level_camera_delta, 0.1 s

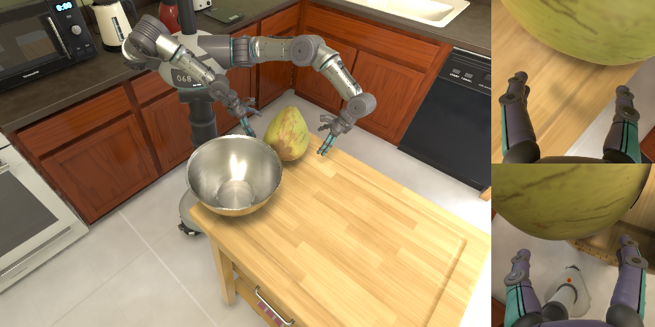R 28 604 688, 64 76 -12, -27 8 -96, 83, tips 0 -50 96, 8 49 97, -8 49 97. L 233 629 640, -45 89 12, 12 -7 99, 83, tips 0 50 96, 8 -49 97, -8 -49 97. Camera 1621, -1 76 65, 100 1 0

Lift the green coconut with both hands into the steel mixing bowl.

R503510502498501499500t500500500i500500500m500500500 L497504501497502498500t500499500i500500500m500500500
